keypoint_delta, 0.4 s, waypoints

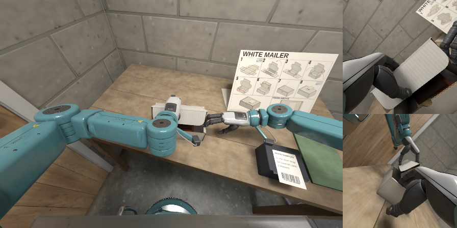R 183 453 282, -49 86 11, -85 -50 16, 73, tips 15 3 124, 21 91 125, 4 91 125. L 14 381 308, 4 91 42, -10 42 -90, 55, tips 15 -12 125, 21 -82 125, 4 -83 125. Base. Head 0 52. Camera 521, 0 78 62, 100 0 0

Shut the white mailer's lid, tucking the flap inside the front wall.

R499511502496494497518515495t500500500i500499500m500482500 L501516507500496489497521465t500496500i500504500m500502500 B500500500 E501500
